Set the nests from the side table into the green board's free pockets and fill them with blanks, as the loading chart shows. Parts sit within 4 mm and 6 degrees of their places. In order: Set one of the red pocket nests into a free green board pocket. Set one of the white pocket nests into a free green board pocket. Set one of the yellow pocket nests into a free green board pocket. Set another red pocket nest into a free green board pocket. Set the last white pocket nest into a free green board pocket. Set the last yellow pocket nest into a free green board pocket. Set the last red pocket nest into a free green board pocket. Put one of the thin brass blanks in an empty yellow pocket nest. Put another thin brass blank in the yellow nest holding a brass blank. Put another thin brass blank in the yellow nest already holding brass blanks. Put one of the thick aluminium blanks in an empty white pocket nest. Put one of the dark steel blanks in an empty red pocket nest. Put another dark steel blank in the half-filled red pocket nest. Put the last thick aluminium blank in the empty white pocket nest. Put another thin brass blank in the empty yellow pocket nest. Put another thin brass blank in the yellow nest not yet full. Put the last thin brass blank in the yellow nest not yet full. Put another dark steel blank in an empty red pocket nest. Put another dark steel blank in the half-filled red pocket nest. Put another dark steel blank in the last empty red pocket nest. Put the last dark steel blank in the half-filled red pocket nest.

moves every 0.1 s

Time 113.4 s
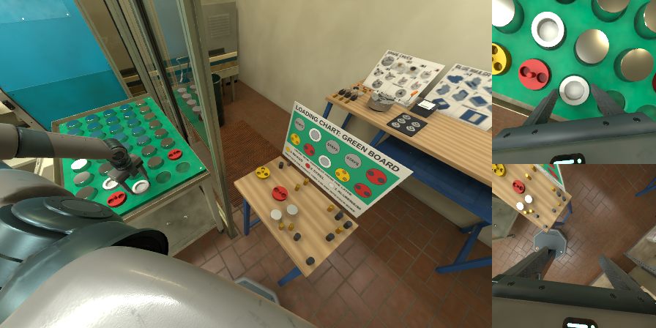C551 R608571253500600500591500458128e656528188 L364679363487599505539500592085e348550305 E525550

L509463497
L520465495500502500500
L536472492501506502500
L550479490502512503500
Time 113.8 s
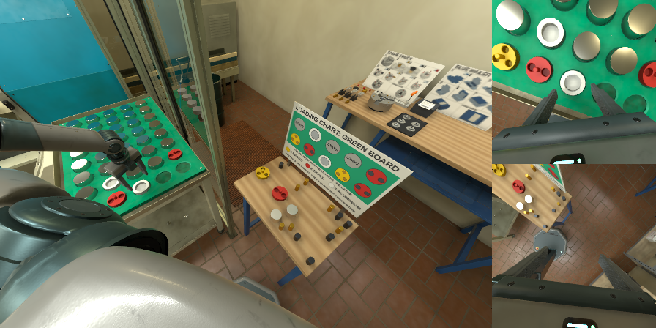C550 R608571253500600500591500458128e657528188 L369667362487599506541500591085e347544302 E525550

L562487490503516504500
L569493491503519505460
L572496492504521505460
L574498492504523505460
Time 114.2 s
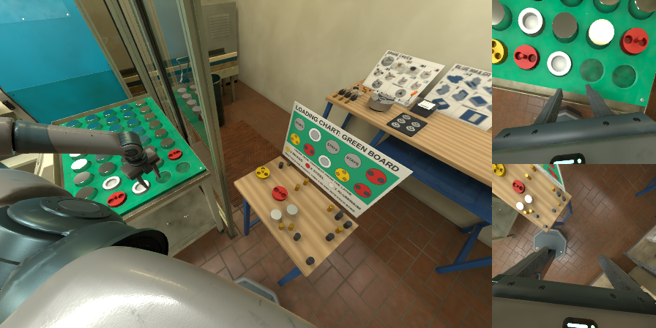C550 R608571253500600500591500458128e656528188 L387664359484598511556500583058e349549306 E525550

L574498493505523505483
L575498494505524505500
L575498495506524505500
L575498496506524505500
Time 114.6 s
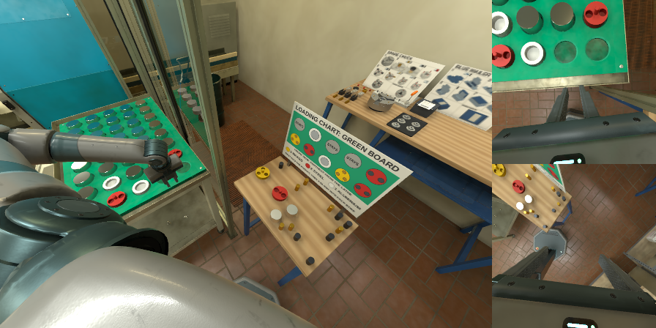C550 R608571253500600500591500458128e656528188 L414664357482596522578500563028e354565313 E525550

L576498496507524504500e536557531
L576498497507523503500
L576498497507523503500
L577498497507523503500
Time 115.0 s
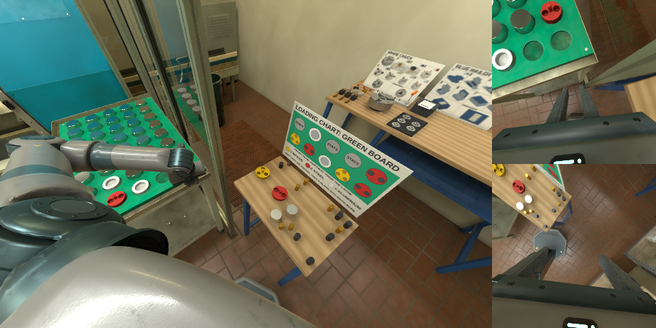C551 R608571253500600500591500458128e656528188 L438663356486593533591500541028e366583323 E525550

L577498498507523502500
L577498501507522502500e557543527
L577498506506521501500e558535527
L576498513506520501500e559528527
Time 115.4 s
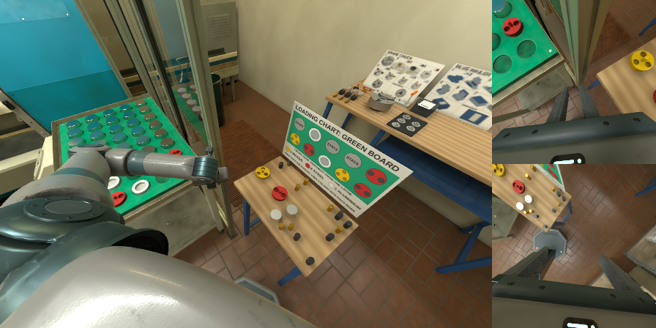C551 R608571253500600500591500458128e656528188 L463663357493590542599500517028e384598332 E525550

L575498519506520500500
L573498525506519500500
L571498529506519499500
L569498532506518499500
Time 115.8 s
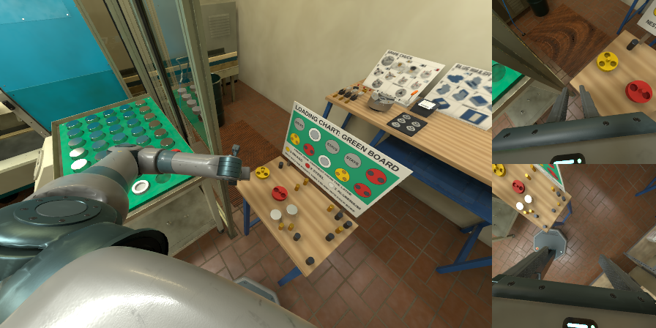C551 R607571253500600500591500458128e656528188 L484663363501588548600501498028e401604339 E525550

L567498534506517499500e545502519
L564500535505516499500e544500517
L556503532504513499500e539499514
L546507527503509498500e533501509
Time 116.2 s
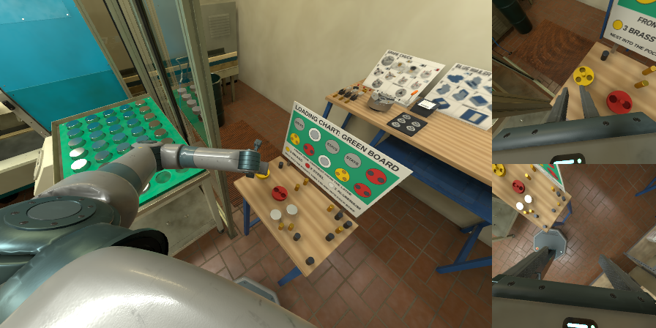C551 R607571253500600500591500458128e656528187 L508663375511585552597501477028e416605345 E525550

L530510518
L517510511501503499500
L507508504
hold
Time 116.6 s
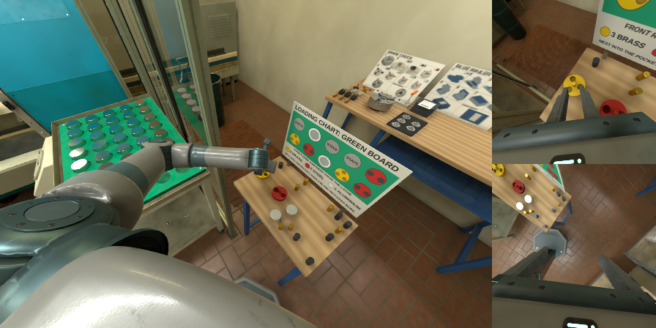C551 R607571253500600500591500458128e655528187 L516666380514584552596501473028e422606346 E525550

L499501500
hold
hold
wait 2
L497500500
